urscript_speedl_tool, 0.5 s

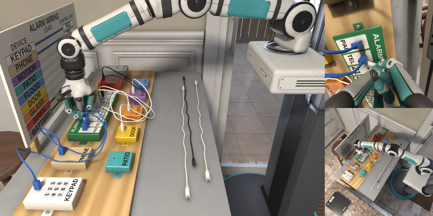R -296 481 801, -2 100 -3, -37 2 93, 19, tips 0 32 88, 2 -3 140, -5 -9 126, -7 7 144, 18 5 103. Base. Camera 1377, -1 49 87, 100 1 0

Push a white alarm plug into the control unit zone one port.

speedl(in_tool([-0.011, 0.009, -0.002, 0.00, 0.00, 0.10]), a=5)
rq_move(227)
set_thumb([0.000, 0.000, 0.000])
set_index([0.000, 0.000, 0.000])
set_middle([0.000, 0.000, 0.000])
set_ring([0.000, 0.000, 0.000])
set_little([0.000, 0.000, 0.000])
set_base([0.000, 0.000, 0.000])
